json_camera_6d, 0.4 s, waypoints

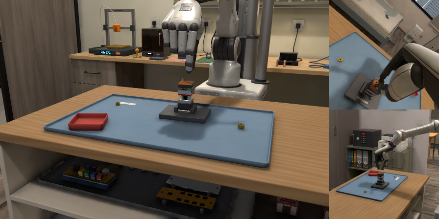R 75 -129 892, 0 96 29, -25 28 -93, 4, tips 21 47 176, 22 82 178, 9 64 89, -14 60 80, -31 60 72. Base. Camera 312, 1 -95 -30
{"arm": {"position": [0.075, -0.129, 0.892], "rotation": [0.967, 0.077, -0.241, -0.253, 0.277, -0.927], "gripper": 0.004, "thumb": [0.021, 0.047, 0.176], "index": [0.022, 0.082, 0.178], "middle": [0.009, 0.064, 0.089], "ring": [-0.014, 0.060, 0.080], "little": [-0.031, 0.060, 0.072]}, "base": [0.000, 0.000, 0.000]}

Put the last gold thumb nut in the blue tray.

{"arm": {"position": [0.137, -0.095, 0.839], "rotation": [0.967, 0.077, -0.241, -0.253, 0.282, -0.926], "gripper": 0.000, "thumb": [0.022, 0.055, 0.174], "index": [0.023, 0.075, 0.176], "middle": [0.009, 0.064, 0.089], "ring": [-0.014, 0.060, 0.080], "little": [-0.030, 0.060, 0.072]}, "base": [0.000, 0.000, 0.000]}
